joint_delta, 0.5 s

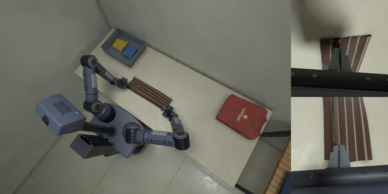R joints 57 53 25 113 22 15 -163, 417 -240 47, 32 59 -75, 92 -1 39, 2. L joints 12 49 -5 125 2 -19 68, 425 213 46, 39 -14 -91, 92 -1 39, 2. Torso joints 588. Base. Camera 151 -401 1341, 19 27 -94, 56 -82 -13

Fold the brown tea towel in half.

R424441487433430622680499 L398434437431559681507498 T502
